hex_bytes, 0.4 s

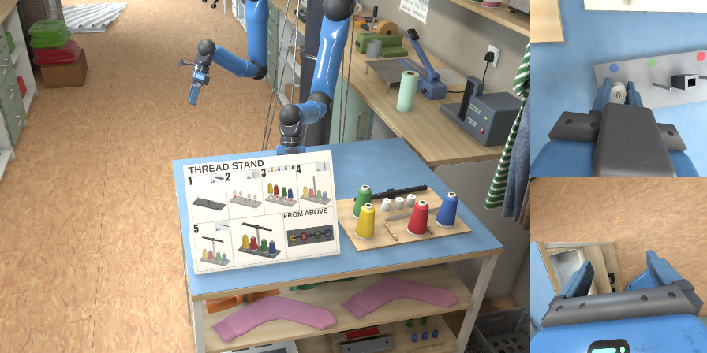R -296 883 1955, -29 91 -29, -18 24 95, 94. L 102 931 1409, 3 91 -42, -100 2 -4, 28. Base. Camera 1836, 1 54 84, 100 -2 0

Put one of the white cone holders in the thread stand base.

8008008008008008000007DD80084B800800800FFF800800800
